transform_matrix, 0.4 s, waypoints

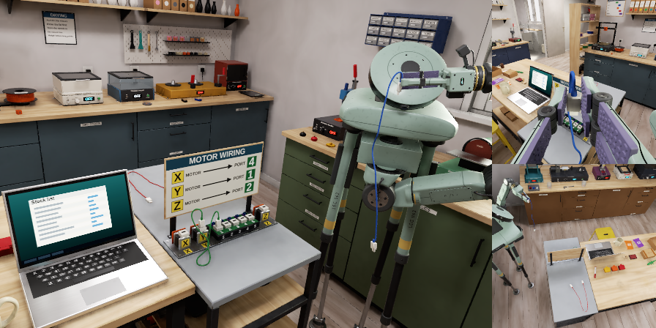R 424 -19 575, 7 -98 -18, -100 -7 0, 17. Base. Camera 1505 -112 704, -88 -28 -38, -33 94 9
matrix: 0.015 -0.998 0.065 0.424 -0.175 -0.067 -0.982 -0.019 0.984 0.004 -0.176 0.575; gripper: 0.017
base: 0.000 0.000 0.000

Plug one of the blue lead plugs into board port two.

matrix: 0.015 -0.998 0.065 0.424 -0.174 -0.067 -0.982 -0.018 0.985 0.004 -0.175 0.575; gripper: 0.000
base: 0.016 0.032 0.014
